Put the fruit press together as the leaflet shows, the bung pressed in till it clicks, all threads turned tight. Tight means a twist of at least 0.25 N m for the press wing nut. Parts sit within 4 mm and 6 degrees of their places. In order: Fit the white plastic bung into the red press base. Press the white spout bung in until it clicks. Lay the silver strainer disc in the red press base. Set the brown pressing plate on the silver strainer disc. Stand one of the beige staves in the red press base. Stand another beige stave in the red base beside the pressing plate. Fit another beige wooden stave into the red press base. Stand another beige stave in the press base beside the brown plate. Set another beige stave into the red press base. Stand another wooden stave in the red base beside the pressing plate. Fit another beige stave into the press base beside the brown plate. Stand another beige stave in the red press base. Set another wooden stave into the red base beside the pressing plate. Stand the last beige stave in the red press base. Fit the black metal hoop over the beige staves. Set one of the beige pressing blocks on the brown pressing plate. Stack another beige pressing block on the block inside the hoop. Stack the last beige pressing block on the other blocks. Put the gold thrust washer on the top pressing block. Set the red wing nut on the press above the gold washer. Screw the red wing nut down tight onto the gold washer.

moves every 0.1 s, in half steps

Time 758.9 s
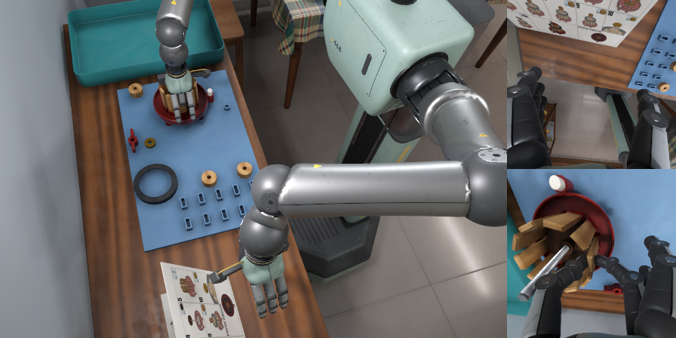C560 R457764462496599515525516405005t500488645i523577645m500511646r477578645e477654511 L514711306499600500460500592126t500576645i523426647m500426647r477426647e587620310

hold
Rt500499500m500501500
Rt500499500
Rt500497500m500503500
hold
Rt500497500i500505498r500504498
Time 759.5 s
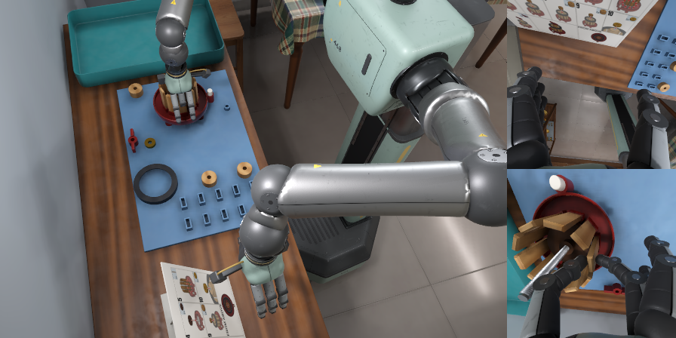C560 R457764462496599516525516405011t500485645i523577645m500514646r477578645e477654511 L514711306499600500460500592126t500576645i523426647m500426647r477426647e587620310

Ri500515492r500514492
R502496501i500517491r500517490
R502476501i500515490r500516490
R499456498i500511492r500512492
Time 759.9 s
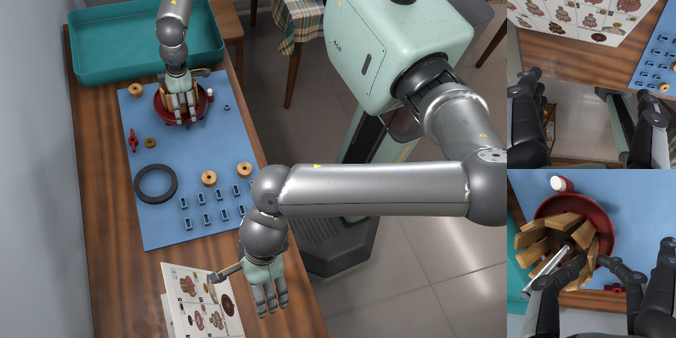C560 R457762462496599516525516405014t500483645i523595635m500515647r477594636e477653511 L514711306499600500460500592126t500576645i523426647m500426647r477426647e587620310

R493452473498500501500i500504496r500508494
R488464447496500499500i500507494
R479492426494498498500i500504496
R475520416494498498500i500503497
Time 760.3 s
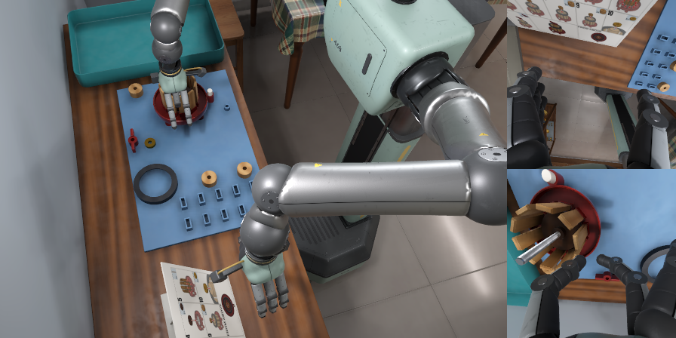C560 R454756452497599513526513404014t500483645i523601630m500515647r477602630e476650505 L514711307499600500460500592126t500576645i523426647m500426647r477426647e587620310

R475534412492500498500e485522419
R474532414492500498500
R474530414492498500500
R476532414494498500500
